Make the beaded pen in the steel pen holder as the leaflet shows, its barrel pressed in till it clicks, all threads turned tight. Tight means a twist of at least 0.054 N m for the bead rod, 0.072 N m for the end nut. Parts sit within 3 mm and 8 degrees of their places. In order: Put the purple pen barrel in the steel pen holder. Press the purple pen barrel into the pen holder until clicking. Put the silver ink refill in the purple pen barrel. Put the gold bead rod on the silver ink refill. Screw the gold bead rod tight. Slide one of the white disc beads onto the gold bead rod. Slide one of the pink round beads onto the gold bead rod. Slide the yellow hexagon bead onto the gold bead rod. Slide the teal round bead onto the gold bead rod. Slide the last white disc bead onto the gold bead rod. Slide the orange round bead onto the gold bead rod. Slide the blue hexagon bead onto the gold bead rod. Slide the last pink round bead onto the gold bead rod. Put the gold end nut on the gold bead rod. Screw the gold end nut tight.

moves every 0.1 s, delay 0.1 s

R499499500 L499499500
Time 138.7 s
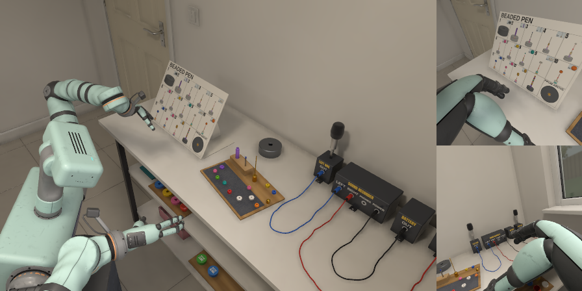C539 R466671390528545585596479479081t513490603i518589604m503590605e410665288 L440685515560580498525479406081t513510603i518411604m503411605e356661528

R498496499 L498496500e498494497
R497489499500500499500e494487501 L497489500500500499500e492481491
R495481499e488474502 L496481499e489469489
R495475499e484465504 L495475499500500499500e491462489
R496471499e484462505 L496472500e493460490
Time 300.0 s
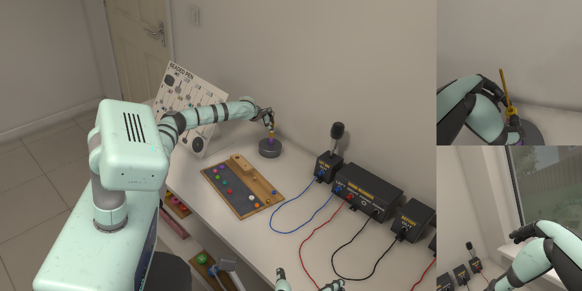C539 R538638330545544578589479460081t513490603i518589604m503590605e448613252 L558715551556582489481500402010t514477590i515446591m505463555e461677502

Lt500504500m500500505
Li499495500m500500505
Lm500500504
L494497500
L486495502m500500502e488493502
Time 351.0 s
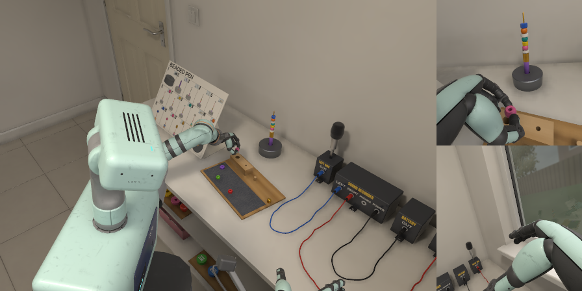C539 R538638330545544578589479460081t513490603i518589604m503590605e448613252 L525720524555582483470500404006t515475591i515450591m506463554e430708484

L532469524501499499500
L531469527501498499500
L528470529
L526471531
L525472532501499500500
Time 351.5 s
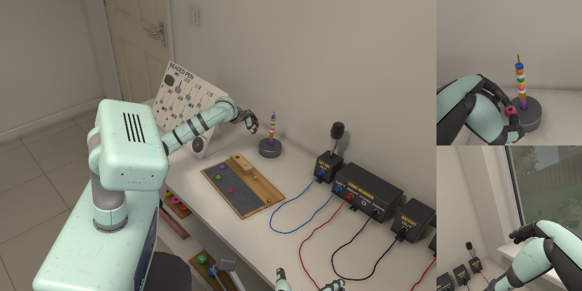C539 R538638330545544578589479460081t513490603i518589604m503590605e448613252 L542705539555582484472499404006t515475591i515450591m506463554e450696496

L523473531501498500500
L518478525
L512484517
L507490510
L502495504
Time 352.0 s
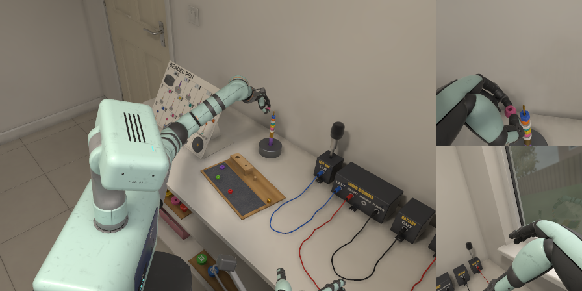C539 R538638330545544578589479460081t513490603i518589604m503590605e448613252 L553694552555582485474500404006t515475591i515450591m506463554e464685499

L499497500
hold
hold
hold
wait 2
L498498498
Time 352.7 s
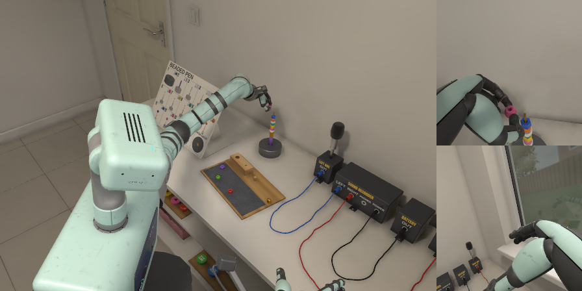C539 R538638330545544578589479460081t513490603i518589604m503590605e448613252 L553693553555582485474500403006t515475591i515450591m506463554e464685499

hold
hold
L499498499
L501498499
L507499497
L512500496
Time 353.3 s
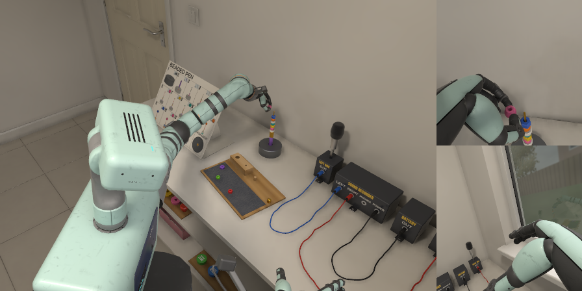C539 R538638330545544578589479460081t513490603i518589604m503590605e448613252 L554694553555582485474500403006t515475591i515450591m506463554e465685499

L511503496
L507506496
L502508498
L499509499
L498509499
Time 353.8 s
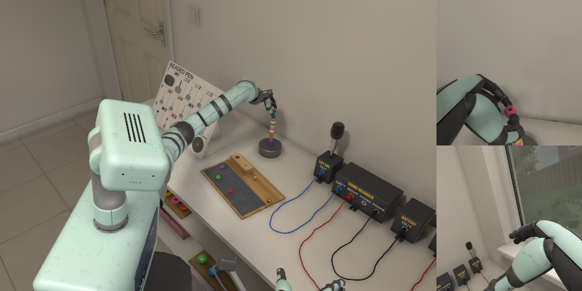C539 R538638330545544578589479460081t513490603i518589604m503590605e448613252 L558698551555582485474500403006t515475591i515450591m506463554e467687498

L499508499
L499504499
hold
hold
hold
hold
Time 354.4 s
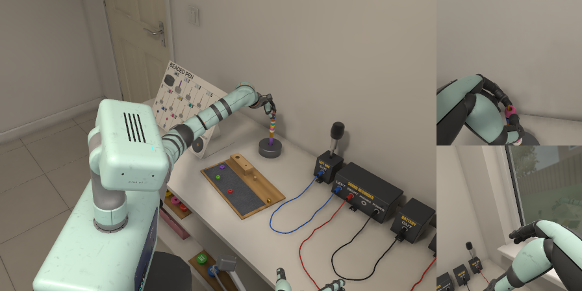C539 R538638330545544578589479460081t513490603i518589604m503590605e448613252 L558701551555582485474500403006t515475591i515450591m506463554e467688498

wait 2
L499497500
hold
Lt501496498i500503499
hold
Lt501497499
Lt500499500i500501500
Lt499501500i500500499
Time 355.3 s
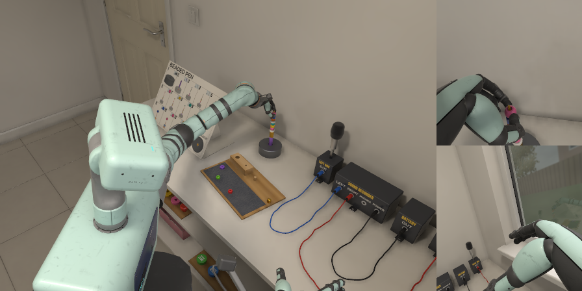C539 R538638330545544578589479460081t513490603i518589604m503590605e448613252 L558701552555582485474500403006t515475591i515450592m506463554e467688498

Lt499502500i500499499
Lt499502500i500498500
Lt500503500i500497500
Lt500505500i500493500m500500501
Lt500505500i499492500m500501504
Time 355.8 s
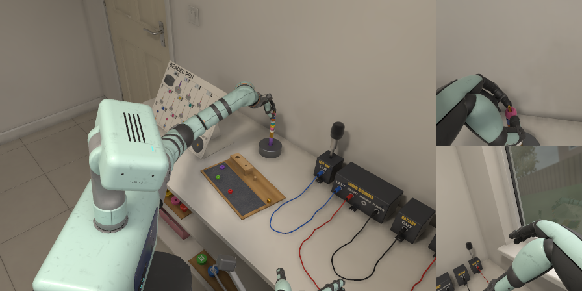C539 R538638330545544578589479460081t513490603i518589604m503590605e448613252 L558701552555582485474500403011t514478591i515447591m506463554e467688498

Lt500503500m500501506
Lm500500505
L497497499m500500504
L490496501t500499500
L483494503
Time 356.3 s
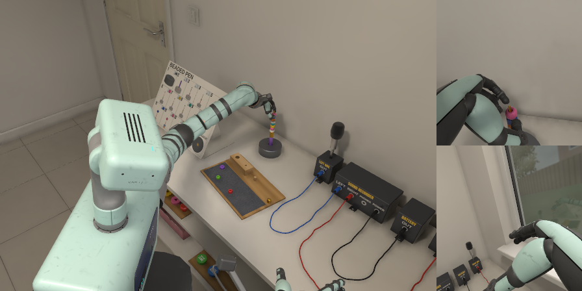C539 R538638330545544578589479460081t513490603i518589604m503590605e448613252 L558700552555582485474500403018t514482591i514440592m506464561e466688498

L481493504
L484494503
L490496501
hold
hold
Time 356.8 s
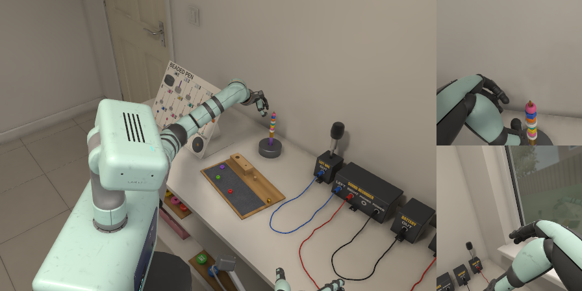C539 R538638330545544578589479460081t513490603i518589604m503590605e448613252 L550699554555582485474500404017t514481591i514440592m506464562e461688499

hold
hold
Lt500502503i500497505m499500504
Lt500509510i501488512m499498518
Lt500520513i501478512m499481535
Lt500524509i503476506m500453537
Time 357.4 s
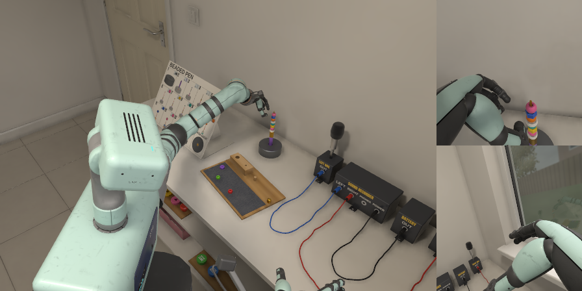C539 R538638330545544578589479460081t513490603i518589604m503590605e448613252 L550699554555582485474500403035t514491601i514426604m504461582e461688499

Lt500519502i505487501m501455523
Lt499510499i505495500m501467507
Lt499505499i503498500m501484500
hold
hold
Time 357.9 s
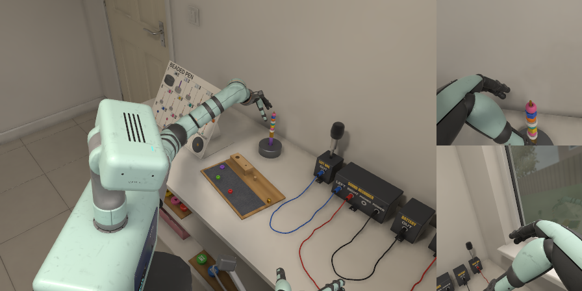C539 R538638330545544578589479460081t513490603i518589604m503590605e448613252 L550699554555582485474500403081t513511603i520411604m505411606e461688499

L493501491500500501500t499493502i500502501m500503500
L487504481500501502500t500488502i500507501m500509500
L481508470501502502500t500489501i500512501m500512500
L477511460502503503500t500489500i500511500m500511500
L478513454501504504500t500492499i500509499m500512500
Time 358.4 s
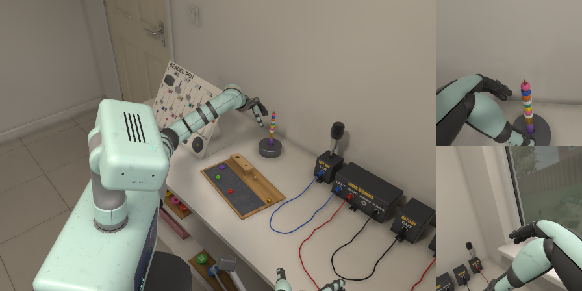C539 R538638330545544578589479460081t513490603i518589604m503590605e448613252 L543703542552584486472501404062t513498605i520424606m505422605e450694497

L482514451501505505500t500491500i500509500m500512500
L486514449501505505500t500489500i500511500m500512500
L490515448501504505500t500496500i500505500m500505500
L493516447501504505500t500496499m500502499e490509493
L495515447501505505500t500500499i500503500m500503500e495508494
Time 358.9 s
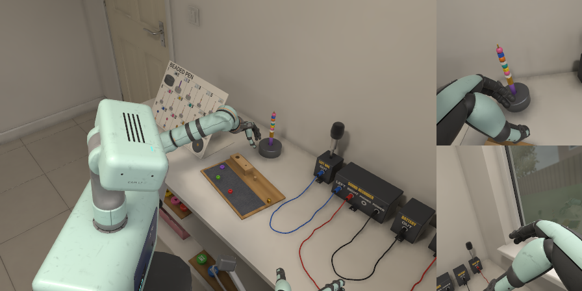C539 R538638330545544578589479460081t513490603i518589604m503590605e448613252 L536712514544589485465501406040t513487605i520434605m505435605e439700492

L498515447501505506500t500496500i500505500m500504500
L501515447501504506500t500496500
L507515447501504505500m500502500
L512515449501504504500i500502500m500502500
L514516456501504504500t500494499i500504499m500504499
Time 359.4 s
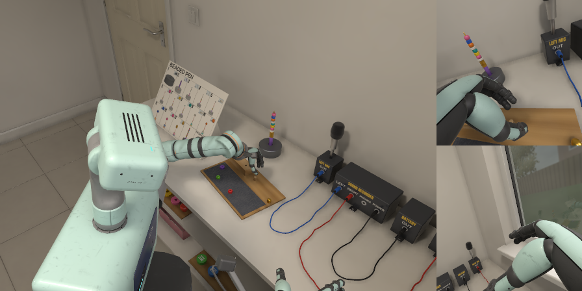C539 R538638330545544578589479460081t513490603i518589604m503590605e448613252 L539721486534593485458501409031t513483604i520440605m505440605e445703492

L514518464500503503500t499500500i500501500m500501500
L510519478500502502500t499500500i500499500m500499500
L505517491
L501510498
hold
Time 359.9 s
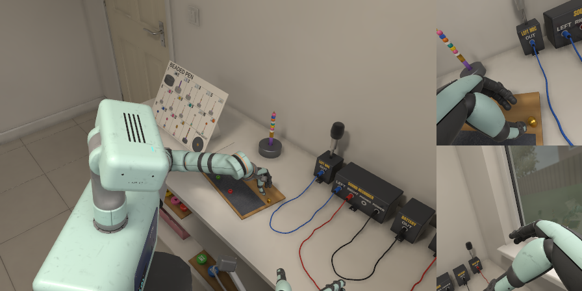C539 R538638330545544578589479460081t513490603i518589604m503590605e448613252 L543731476530594485456500410029t512481604i520440605m505440605e452707489

hold
L499498499
L500499499
L502507498
L503515497
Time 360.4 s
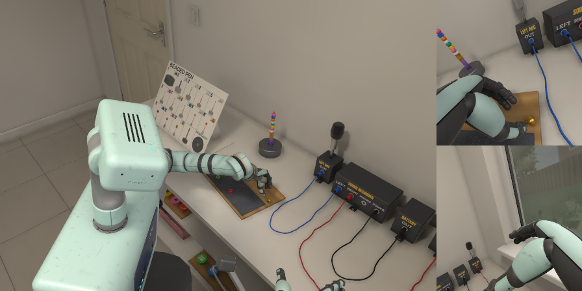C539 R538638330545544578589479460081t513490603i518589604m503590605e448613252 L544732475530594485455500410029t512481604i520440605m505440605e452708489

L504517497
L504516498
L504513498
L503509498
L501504499
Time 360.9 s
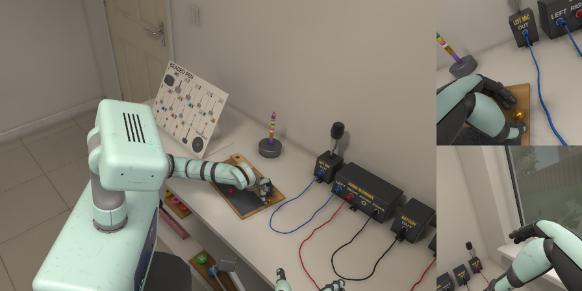C539 R538638330545544578589479460081t513490603i518589604m503590605e448613252 L546741474530594485455500410029t512481604i520440605m505440605e453711486

L499500499
hold
Lt500498500i500502500m500502500
Lt500496500i500505500m500505500
hold
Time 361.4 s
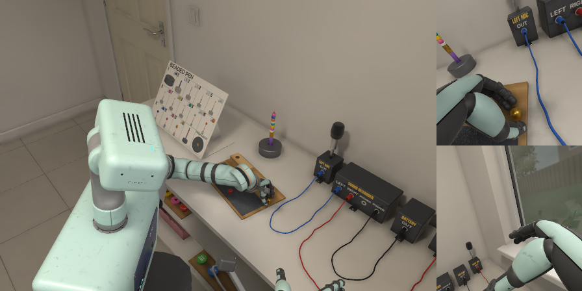C539 R538638330545544578589479460081t513490603i518589604m503590605e448613252 L546742474530594485455500410025t512480604i520442605m505442605e453712486

Lt500496500i500505500m500505500
Li500505500m500505500
Lt500497500i500505500m500505500
Lt500497500i500505500m500505500
Lt500497500i500505500m500505500
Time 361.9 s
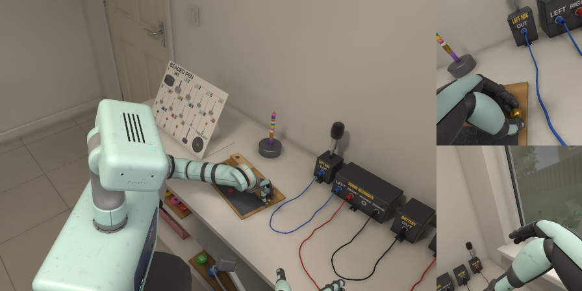C539 R538638330545544578589479460081t513490603i518589604m503590605e448613252 L546742474530594485455500410013t513475604i520449605m505450605e453712486

Lt500499500i500505500m500505500
Li500501500m500501500
Lt501495499i500502499m500501499
Lt501490497i499503498m500502498
hold
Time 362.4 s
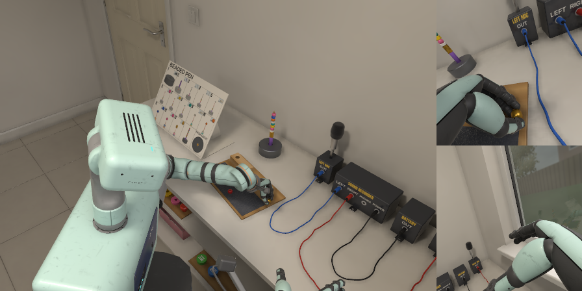C539 R538638330545544578589479460081t513490603i518589604m503590605e448613252 L546742474530594485455500410010t513474604i520451605m505452605e453712486

Li499505498m500504498
Lt500493498
hold
hold
hold
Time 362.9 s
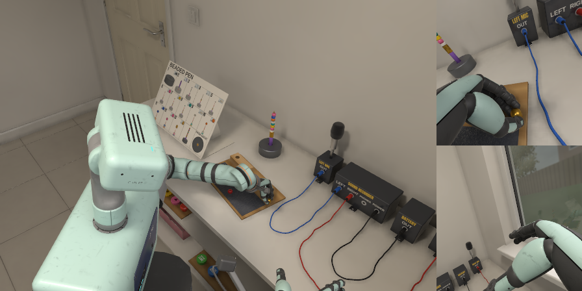C539 R538638330545544578589479460081t513490603i518589604m503590605e448613252 L546742474530594485455500410009t513473604i520451605m506452605e453712486

hold
L500499500
hold
hold
L499494500
L499488501
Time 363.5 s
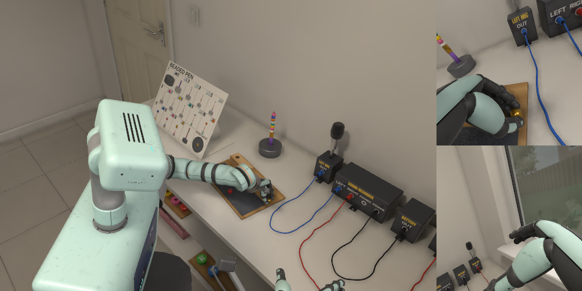C539 R538638330545544578589479460081t513490603i518589604m503590605e448613252 L547741474530594485455500410009t513474604i520451605m506452605e453711486

L499480504500499500500
L500474510500497500500
L501472523500492500500e507490508
L502472536500488500500e508488509
L502471543500486500500e509488508
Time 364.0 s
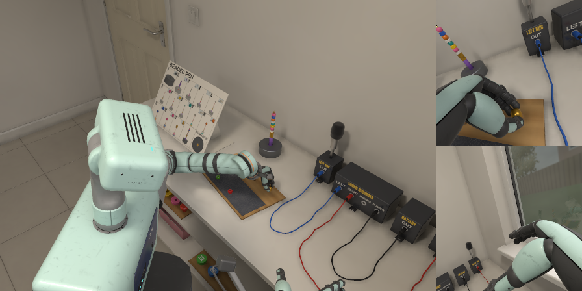C539 R538638330545544578589479460081t513490603i518589604m503590605e448613252 L547728484532594488465499406009t513474604i520451605m506452605e456707489

L502471545501485500500e511487508
L502471545501485500500
L502471545501485500500
L502471545501485500500
L503471545500485499500
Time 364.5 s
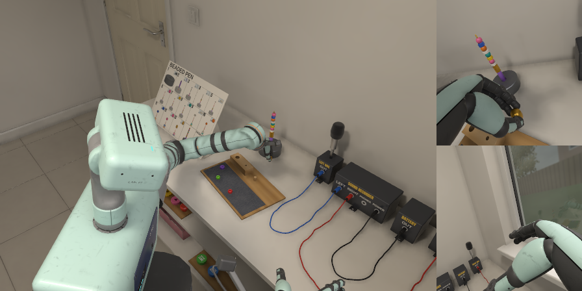C539 R538638330545544578589479460081t513490603i518589604m503590605e448613252 L549713510534594497493499400009t513473604i520451605m506452605e463699493

L503471545501485499500
L502471545501485500500t502493499
L502471544501485500500
L502471544501485500500
L502472542501485500500
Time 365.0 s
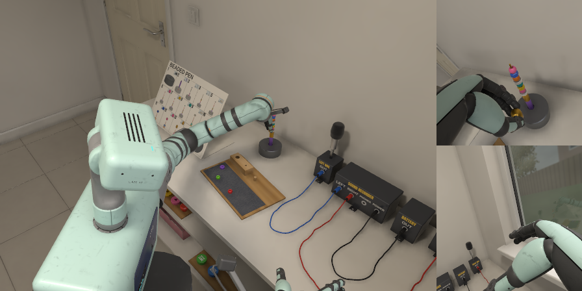C539 R538638330545544578589479460081t513490603i518589604m503590605e448613252 L551698535533594506520499402009t514474604i520452605m506453605e474688496

L502474539501487500500
L501479530502490500500
L500485520502493500500t500492498i499505499
L499491509
L499496502501499500500
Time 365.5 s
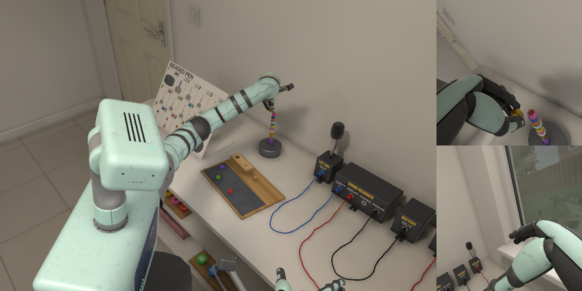C539 R538638330545544578589479460081t513490603i518589604m503590605e448613252 L552690549532594512536500407009t513474605i520452606m506453605e482678496

hold
hold
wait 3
L499498498
hold
hold
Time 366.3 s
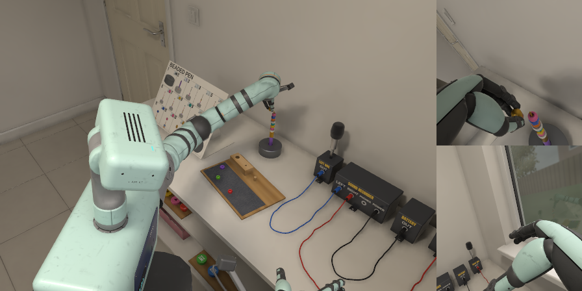C539 R538638330545544578589479460081t513490603i518589604m503590605e448613252 L552690549532594512536500407009t513474605i520452606m506453605e483678496

hold
L506499503
L512500506
L509501504
L504504502
L500506500
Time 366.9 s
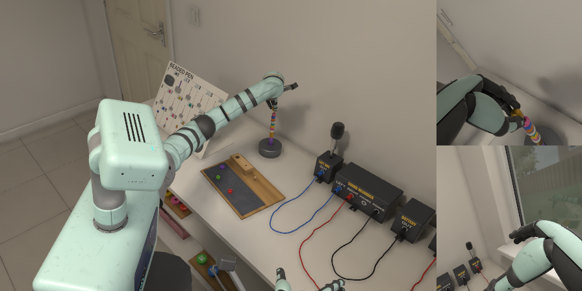C539 R539638330545544578589479460081t513490603i518589604m503590605e448613252 L556691551531594512536500407009t513474605i520452606m506453605e487676495

L498505499
L498502499m499503499
hold
hold
L499499500500511499500t501489497i499505498m500504499
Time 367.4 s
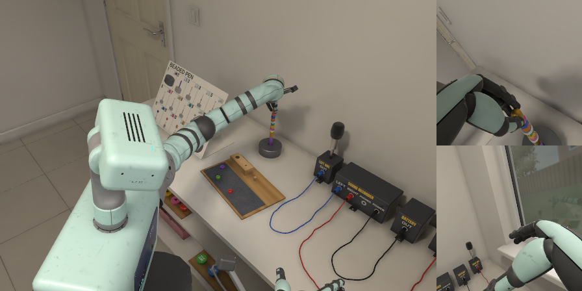C539 R538638330545544578589479460081t513490603i518589604m503590605e448613252 L556693551531594512536500407009t513474605i520452606m505453605e486677495

L499499501500525499500i499506498
L498499502500539500500
L499499502500550500500t501489496
L500498502500554500500
L501498503500553499500t500492497i499505498m500503498
